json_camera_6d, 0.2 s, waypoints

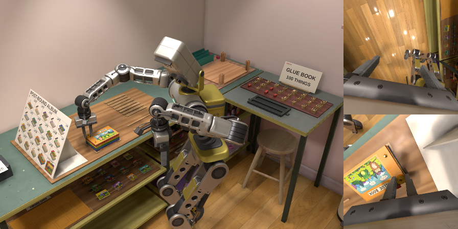R -459 112 1900, 1 85 53, -90 24 -36, 23. L -45 152 1358, 1 84 54, -25 -52 82, 110. Base. Camera 1185, -1 -84 -54
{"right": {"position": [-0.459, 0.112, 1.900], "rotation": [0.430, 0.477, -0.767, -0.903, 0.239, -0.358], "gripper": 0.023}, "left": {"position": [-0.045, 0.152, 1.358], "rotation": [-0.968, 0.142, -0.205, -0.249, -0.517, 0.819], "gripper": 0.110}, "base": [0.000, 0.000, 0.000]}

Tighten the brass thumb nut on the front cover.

{"right": {"position": [-0.459, 0.112, 1.900], "rotation": [0.798, 0.313, -0.515, -0.603, 0.434, -0.670], "gripper": 0.030}, "left": {"position": [-0.045, 0.151, 1.358], "rotation": [-0.968, 0.142, -0.205, -0.249, -0.517, 0.819], "gripper": 0.110}, "base": [0.000, 0.000, -0.001]}
